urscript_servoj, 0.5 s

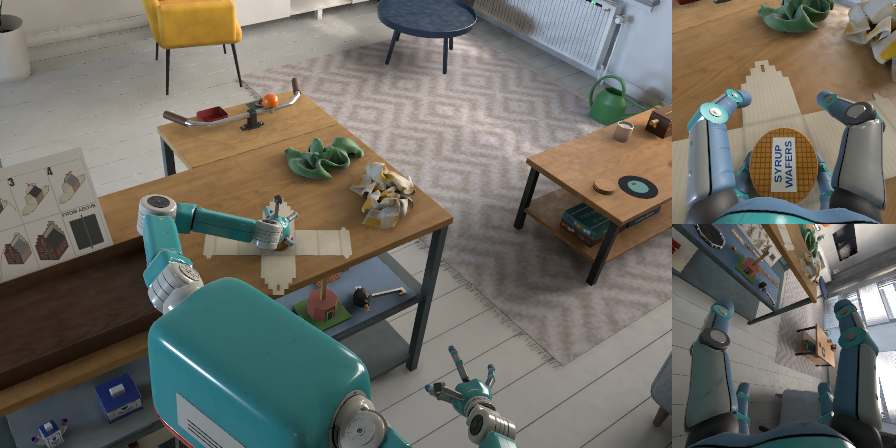R joints -66 90 57 144 113 -12 46, 343 -305 159, 66 62 -43, 74 -61 27, 126, tips 0 -73 123, 72 0 123, 0 72 123, -72 0 123. L joints 55 74 -61 117 -159 80 50, 559 417 59, 74 41 -54, 68 -43 60, 93, tips 0 53 123, 53 0 123, 0 -54 123, -53 0 123. Torso joints 342. Base. Camera -593 -595 1348, 63 44 -64, 62 -79 6
servoj([-1.1592, 1.5625, 0.9883, 2.5103, 1.9713, -0.2100, 0.7995]) # right
rq_move(0) # right
set_thumb([0.000, -0.073, 0.123]) # right
set_index([0.072, 0.000, 0.123]) # right
set_middle([0.000, 0.072, 0.123]) # right
set_ring([-0.072, 0.000, 0.123]) # right
servoj([0.9523, 1.2862, -1.0728, 2.0378, -2.7827, 1.3880, 0.8748]) # left
rq_move(66) # left
set_thumb([0.000, 0.053, 0.123]) # left
set_index([0.053, 0.000, 0.123]) # left
set_middle([0.000, -0.054, 0.123]) # left
set_ring([-0.053, 0.000, 0.123]) # left
set_torso([0.342])
set_base([0.000, 0.000, 0.0000])

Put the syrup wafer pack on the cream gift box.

servoj([-1.1586, 1.5621, 0.9873, 2.5101, 1.9719, -0.2101, 0.7984]) # right
servoj([0.9495, 1.2839, -1.0741, 2.0367, -2.7852, 1.3875, 0.8766]) # left
rq_move(97) # left
set_middle([0.000, -0.040, 0.123]) # left
set_ring([-0.040, 0.000, 0.123]) # left
set_base([0.000, 0.000, 0.0001])
